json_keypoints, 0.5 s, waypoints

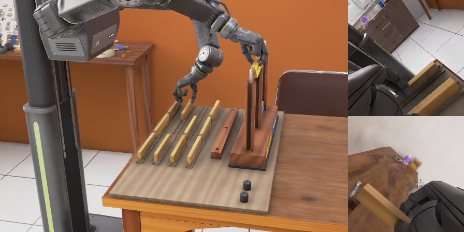R 641 -64 1070, 27 0 -96, 96 1 27, 6, tips 13 29 104, 20 47 105, 5 47 105, -8 35 48, -18 34 43. L 348 195 835, 0 0 -100, 100 4 0, 29, tips 12 -18 104, 20 -60 105, 5 -60 105, -9 -34 55, -18 -32 50. Base. Camera 828 -1475 1479, -28 88 -38, 96 29 -3
{"right": {"points": [609.5, -64.3, 1185.6, 628.9, -63.9, 1066.5, 654.0, -63.6, 1073.4], "thumb": [12.7, 28.6, 104.4], "index": [20.0, 46.9, 105.3], "middle": [5.0, 47.4, 105.1], "ring": [-8.4, 34.7, 47.5], "little": [-18.1, 34.1, 43.4]}, "left": {"points": [347.6, 195.0, 955.2, 372.2, 195.6, 835.2, 323.3, 193.9, 835.1], "thumb": [12.4, -18.4, 104.4], "index": [19.9, -59.7, 105.4], "middle": [5.3, -60.2, 105.4], "ring": [-8.7, -33.8, 55.3], "little": [-18.3, -32.5, 50.3]}, "base": [0.0, 0.0, 0.000]}

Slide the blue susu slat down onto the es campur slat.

{"right": {"points": [601.4, -64.8, 1174.6, 623.6, -64.8, 1056.3, 642.9, -64.8, 1061.6], "thumb": [14.7, 44.5, 98.7], "index": [18.9, 39.7, 102.7], "middle": [4.5, 40.2, 101.8], "ring": [-8.6, 34.4, 48.0], "little": [-17.8, 34.2, 43.4]}, "left": {"points": [350.2, 195.5, 927.3, 365.9, 195.8, 807.3, 334.7, 194.6, 807.3], "thumb": [12.5, -25.8, 104.4], "index": [19.9, -48.8, 105.5], "middle": [5.3, -50.3, 105.4], "ring": [-8.8, -34.7, 54.0], "little": [-17.8, -33.0, 49.9]}, "base": [-0.2, 0.2, 0.000]}
